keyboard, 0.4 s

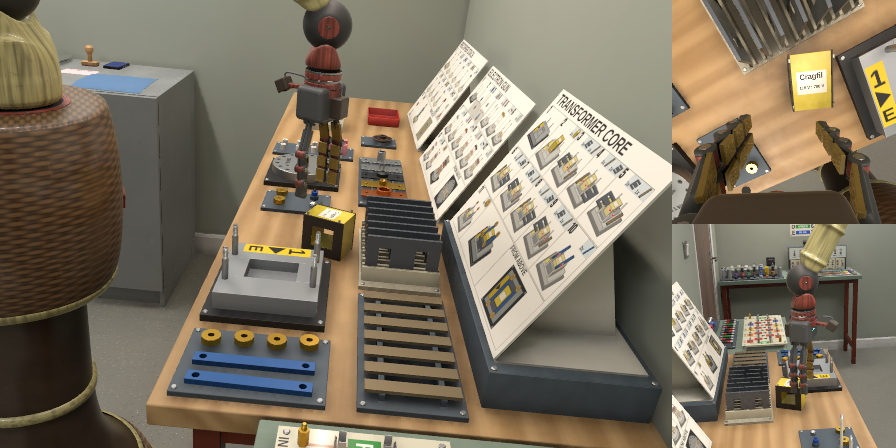R -5 398 1073, 0 100 0, -46 0 -89, 84. Base. Camera 498, 4 41 91, 100 -9 0

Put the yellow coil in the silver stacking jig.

> d28 f3 s54 q3
